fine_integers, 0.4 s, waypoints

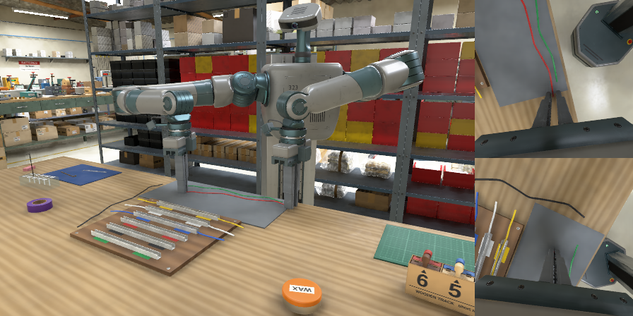R 401 -474 12, 0 0 -100, -92 38 0, 3. L 560 -182 12, 1 0 -100, -71 70 0, 13. Camera 1369 -421 350, -96 11 -25, 12 99 -1
40119,-47444,1206,-17452,26115,-30,315,56014,-18171,1208,-12091,28933,5,1293

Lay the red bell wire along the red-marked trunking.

40193,-47439,896,-17461,26132,-25,16,56027,-18208,1005,-12093,28938,10,1160
